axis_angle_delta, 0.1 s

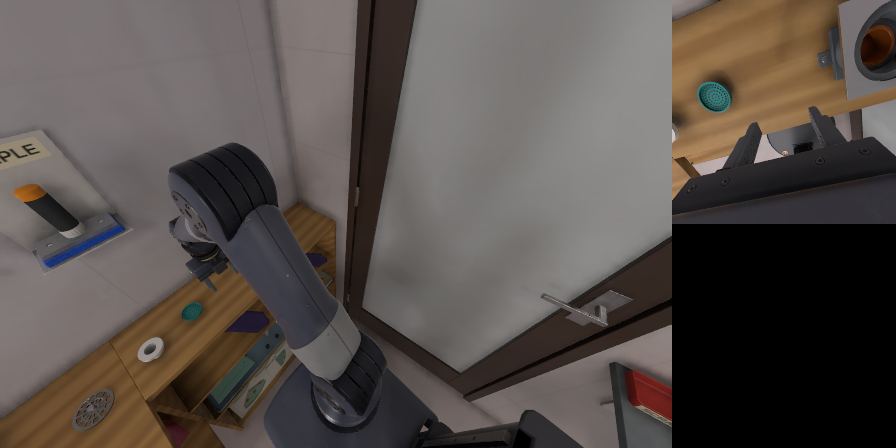R 508 70 98, 0 -1 -100, 14 -99 1, 66. Base. Camera -1 95 700, 50 -51 -70, -71 -70 0

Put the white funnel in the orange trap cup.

position: -1.1 4.9 -0.7; rotation: 0.95 0.29 0.08 0.3; gripper: 7.3
base: 0.0 0.0 0.0
